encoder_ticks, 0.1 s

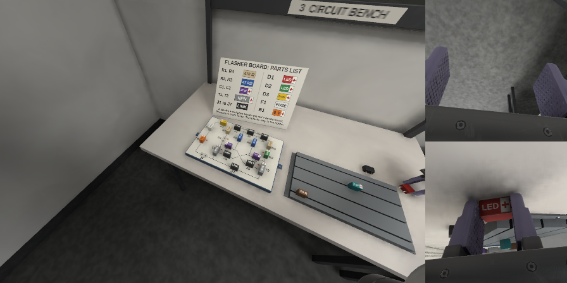R joints 100 105 -125 36 129 -97 -142, 78 -830 3, 18 46 -87, -93 37 0, 32. L joints 116 62 -100 85 101 -104 63, 526 452 264, 0 0 -100, 64 -77 0, 94. Torso joints 228. Base. Head -25 52. Camera 228 -32 551, 56 -26 -79, -42 -91 0
3185,3241,622,2454,3515,950,437,32,3372,2752,908,3018,3199,866,2770,94,228,0,0,2048,1764,2638

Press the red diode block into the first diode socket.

3174,3243,642,2459,3508,946,441,0,3372,2752,908,3019,3199,866,2771,94,228,0,0,2048,1764,2638
